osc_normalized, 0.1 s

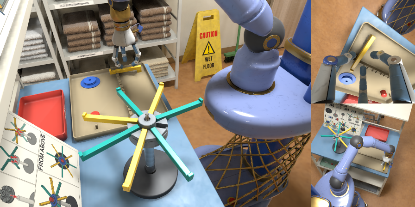R 426 -315 63, 0 1 -100, 2 100 1, 41, tips 0 -28 147, 25 14 147, -25 14 146. Base. Camera 574 536 585, -23 -72 -66, -95 32 -2

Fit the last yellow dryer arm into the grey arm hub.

[-0.009, 0.000, -0.026, 0.000, 0.000, -0.013, 0.50, 0.000, 0.027, 0.001, -0.023, -0.009, 0.000, 0.018, -0.008, 0.004, 0.000, 0.000, 0.000]
